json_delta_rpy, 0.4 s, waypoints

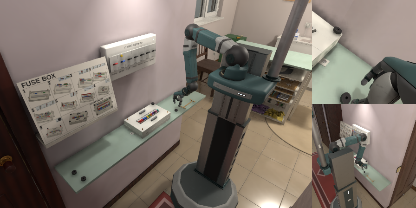R -26 -382 73, 0 -2 -100, -21 -98 2, 22, tips 15 22 124, 16 73 126, 7 44 74. Base. Camera 1070 339 936, -63 -54 -56, -66 75 3

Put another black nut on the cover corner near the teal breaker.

{"arm": {"position": {"x": 5.3, "y": 2.9, "z": -54.4}, "rotation": {"roll": -0.1, "pitch": 0.4, "yaw": 0.9}, "grip": 0.22, "thumb": {"thumb_x": 0.2, "thumb_y": 0.1, "thumb_z": 0.0}, "index": {"index_x": -0.1, "index_y": -0.2, "index_z": 0.0}, "middle": {"middle_x": 0.0, "middle_y": -0.6, "middle_z": -0.6}}}
